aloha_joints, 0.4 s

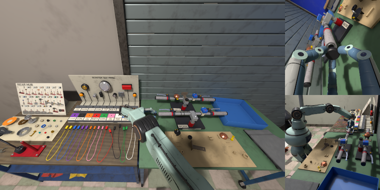R joints -29 77 42 -66 109 -46, 559 94 117, -2 -98 -18, 1 18 -98, 25, tips 0 -21 147, 18 11 146, -18 10 147. Torso joints 279. Base. Camera 57 207 740, 77 -2 -64, -3 -100 0
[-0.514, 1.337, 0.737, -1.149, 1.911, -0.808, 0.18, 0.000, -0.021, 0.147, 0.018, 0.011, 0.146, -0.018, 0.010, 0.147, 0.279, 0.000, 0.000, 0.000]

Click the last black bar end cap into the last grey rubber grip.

[-0.508, 1.337, 0.813, -1.228, 1.897, -0.778, 0.07, 0.000, -0.009, 0.141, 0.003, 0.003, 0.138, -0.002, 0.001, 0.138, 0.279, 0.000, 0.000, 0.000]
